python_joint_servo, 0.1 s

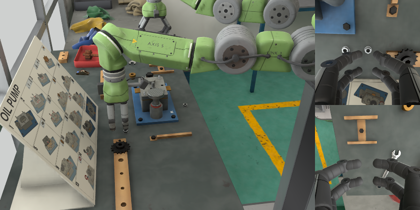R joints 33 -12 86 40 116 152 83, 445 -433 110, 0 0 -100, 100 1 0, 18, tips 18 -17 131, 18 17 130, -18 17 130, -18 -17 130. L joints -17 24 54 19 41 -119 -32, 608 35 38, 0 0 -100, -1 100 0, 19, tips 19 17 146, 18 -17 146, -18 -18 146, -18 18 147. Torso joints 816. Base. Camera 584 834 606, -10 -84 -54, -99 12 -2
right.servo_j([0.574, -0.202, 1.509, 0.693, 2.030, 2.659, 1.444])
right.gripper.move(0.018)
right.move_thumb(0.018, -0.017, 0.131)
right.move_index(0.018, 0.017, 0.130)
right.move_middle(-0.018, 0.017, 0.130)
right.move_ring(-0.018, -0.017, 0.130)
left.servo_j([-0.299, 0.422, 0.937, 0.336, 0.708, -2.083, -0.553])
left.gripper.move(0.019)
left.move_thumb(0.019, 0.017, 0.146)
left.move_index(0.018, -0.017, 0.146)
left.move_middle(-0.018, -0.018, 0.146)
left.move_ring(-0.018, 0.018, 0.147)
torso.move(0.816)
base.move(0.000, 0.000, 0.000)

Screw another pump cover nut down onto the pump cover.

right.move_index(0.018, 0.016, 0.130)
right.move_middle(-0.018, 0.017, 0.131)
right.move_ring(-0.018, -0.016, 0.131)
left.servo_j([-0.299, 0.428, 0.914, 0.340, 0.696, -2.062, -0.565])
left.move_index(0.018, -0.018, 0.146)
left.move_ring(-0.018, 0.017, 0.147)
